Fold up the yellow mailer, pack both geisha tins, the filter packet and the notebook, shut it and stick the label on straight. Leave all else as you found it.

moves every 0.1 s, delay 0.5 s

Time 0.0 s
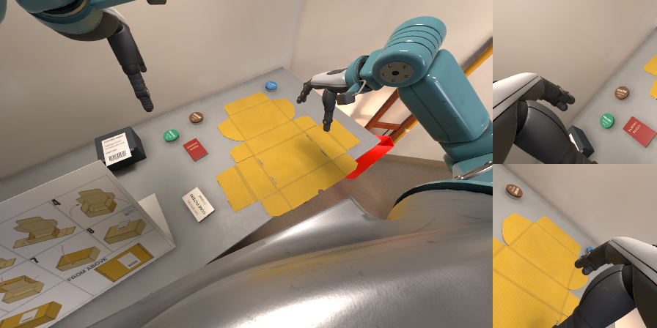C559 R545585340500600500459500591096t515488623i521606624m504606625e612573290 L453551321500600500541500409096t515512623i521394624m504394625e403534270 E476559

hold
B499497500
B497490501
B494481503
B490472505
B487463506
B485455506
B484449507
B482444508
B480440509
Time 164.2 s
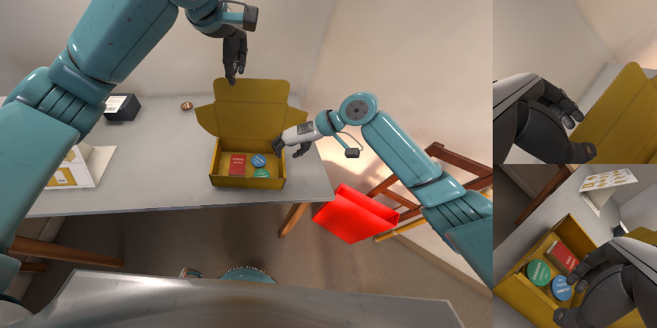C555 R532609334495599514401494510033t515523624i521571625m504571625e599582273 L494556356502600506479506402031t515476625i521430626m504430625e428546309 E504555

hold
hold
hold
L500500501
R501500501
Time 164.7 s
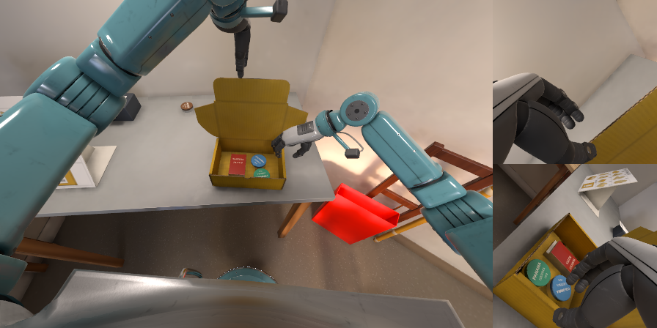C555 R532609334495599514401493510034t515522624i521571625m504571625e599582273 L496557362501600507493507400031t515476625i521430626m504430625e434544310 E504555

hold
hold
hold
R499511502 L500511500498500500500
R498522504t500502500i500498500m500497500 L499521499496500500500t500496500i500504500m500502501
R498527504t500505500i500495500m500495500 L499525499496500501500t500494500i500506500m500504501
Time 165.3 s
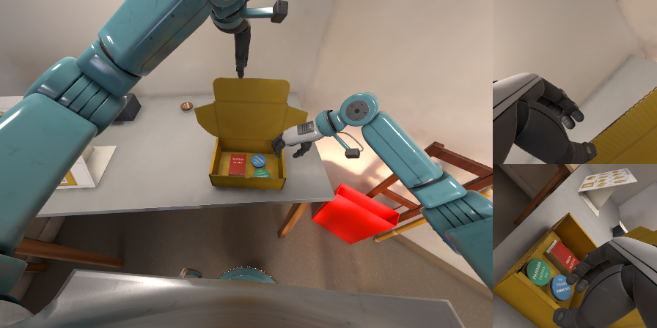C555 R532609334495599514401493510034t515522624i521571625m504571625e599582273 L496557362501600507493507400031t515476625i521430626m504430625e434544310 E504555

R498525504 L499522499497500501500t500494500i500506500m500505500
R498521503t501500500i500499500m499500500 L500521500497500500500t500495500i500505500m500506500
R499516502t501505499i500497499m500498499 L500518500497500500500t500497499i500503499m500502499e497506499
R500509501t500501500i500498500m500498500 L500511500t501488496i500509497m500505498
Rt500503500i500496500m500495500 L500503500t500496500i500505500m500505500
Rt499502501 Lt500499501i500502501m500504501
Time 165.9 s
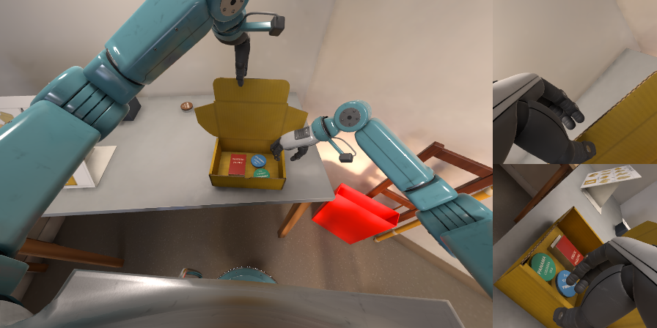C555 R531617335495599514401493510028t515525624i521568625m504568625e597585272 L496565362500600502493502400024t515472625i521434626m504432626e434549309 E504555

Rt500503500i500496500m500496500 Lt499502502i500501501m500503501
Rt500504500i500496500m500495500 Lt500498501i500504500m500505500
R500500500t500504500i500496500 Lt500496500i500505500m500506500
Rt500504500i500496500m500495500 Lt500495500i500505500m500505500
Rt500504500i500495500m500498500 Lt500495500i500505500m500505500
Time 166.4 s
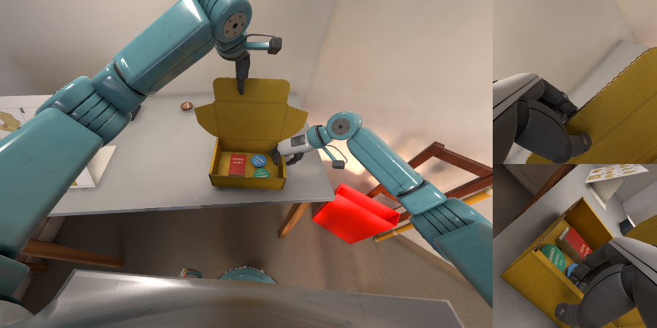C555 R531623336495599514401493510021t516528624i521564625m504564625e596587271 L496571362500600499493499400007t516463623i521442625m504439625e433551309 E504555

Rt500504500i500495500m501500500 Lt500498499i500502499m500501499
Rt500504500i500495500m500501500 Lt501487494i499509496m500504497
Rt500505499i500496499m500497499 Lt502476489i499515493m500507496
Rt501515494i499489495m500493497 Lt503471486i498518491m500509495
Rt503525488i499483491m501490495 Li498518491
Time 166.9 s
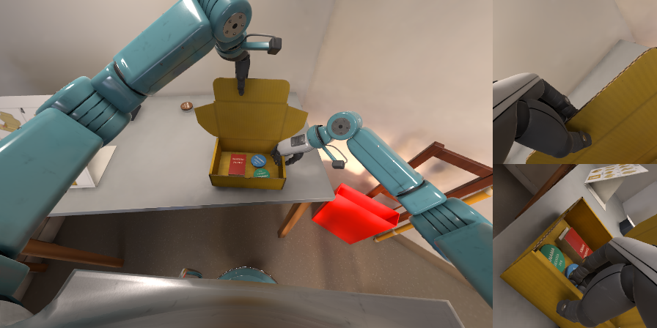C555 R531623336495599514401493510010t515534624i521559625m504559626e596587271 L496571362500600499493499400001t515462625i521446626m504446626e433551309 E504555

Rt503528487i498481491m501490496 L500500499501500500500
L499500491508500499500
L498502483516500499500
L498503479520500499500
Rt506527488 L499504479521500499500
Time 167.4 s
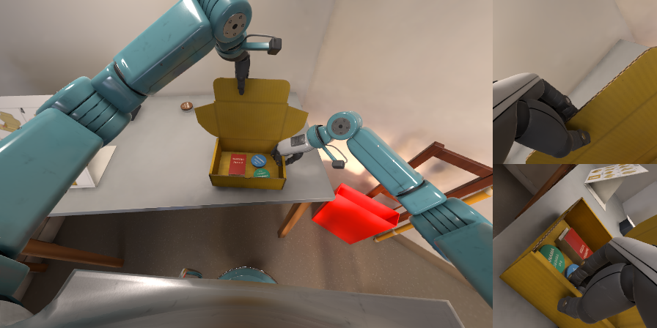C555 R531623336495599514401493510005t516536624i521556625m504557625e596587271 L496571362500600499493499400000t516460624i524448625m503447624e433551309 E504555

L499505481521500499500
L498506482522500499500
L498507483523500498500
L498508484522500498500
L499508487522500499500e492513493
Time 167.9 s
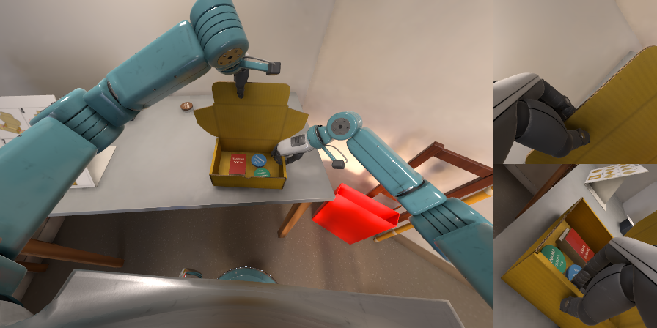C555 R531623336495599514401493510004t513537624i517555625m505557625e596587272 L496571356502597523493523403000t515460624i521448625m503447624e425557307 E504555

L499508489523500499500t503475488i498520490m502510495e494511493
L499508491523500499500
L499508494523500499500
L499509497523500499500
L500509500523500499500e500512495
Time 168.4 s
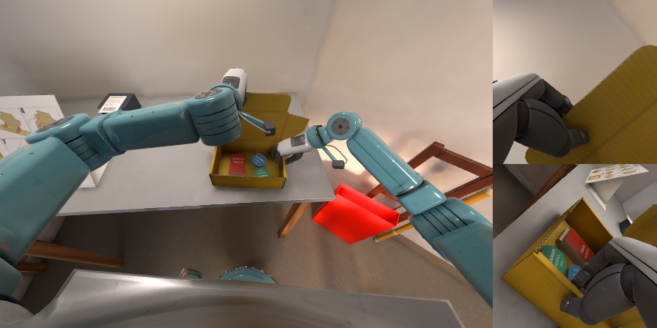C555 R531623336495599514401493510004t513537624i517555625m505557625e595587272 L495573348505580560495560420000t515458623i522447625m503446625e419565303 E504555

L500511505523500498500e503510496
Ri503481491m500490495 L500512510523500498500e506510496
L500514513520500499500e507509497
L500516515516500500500e509508498
L500517516512500500500
